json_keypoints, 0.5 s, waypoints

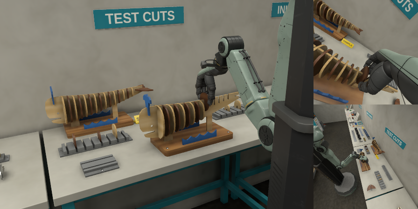R 507 162 973, 6 3 -100, 95 32 7, 45, tips 20 24 148, 28 96 150, 6 81 148, -16 83 146. Base. Camera -574 341 1307, 95 2 -31, 1 -100 -5
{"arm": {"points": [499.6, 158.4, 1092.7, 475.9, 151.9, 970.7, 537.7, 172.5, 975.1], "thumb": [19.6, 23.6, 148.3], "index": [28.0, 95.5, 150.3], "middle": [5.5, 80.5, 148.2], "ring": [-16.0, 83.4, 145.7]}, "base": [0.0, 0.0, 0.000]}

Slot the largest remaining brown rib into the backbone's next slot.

{"arm": {"points": [496.5, 160.0, 1061.7, 480.8, 153.7, 940.2, 528.7, 169.7, 943.7], "thumb": [23.2, 46.6, 143.3], "index": [26.9, 72.5, 146.3]}}
